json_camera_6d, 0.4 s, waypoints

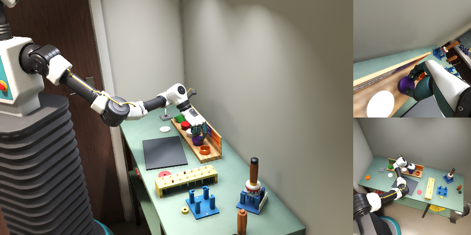R 100 85 1597, 5 89 46, 76 26 -59, 25, tips 15 26 125, 24 66 126, 6 66 125, -10 40 66, -21 39 59. Base. Camera 873, -6 -89 -46
{"arm": {"position": [0.100, 0.085, 1.597], "rotation": [0.645, -0.381, 0.663, 0.762, 0.258, -0.593], "gripper": 0.025, "thumb": [0.015, 0.026, 0.125], "index": [0.024, 0.066, 0.126], "middle": [0.006, 0.066, 0.125], "ring": [-0.010, 0.040, 0.066], "little": [-0.021, 0.039, 0.059]}, "base": [0.000, 0.000, 0.000]}

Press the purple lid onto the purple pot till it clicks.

{"arm": {"position": [0.100, 0.097, 1.604], "rotation": [0.642, -0.385, 0.663, 0.764, 0.253, -0.594], "gripper": 0.025, "thumb": [0.015, 0.027, 0.125], "index": [0.023, 0.067, 0.126], "middle": [0.006, 0.067, 0.125], "ring": [-0.010, 0.040, 0.066], "little": [-0.021, 0.039, 0.059]}, "base": [0.000, 0.000, 0.000]}
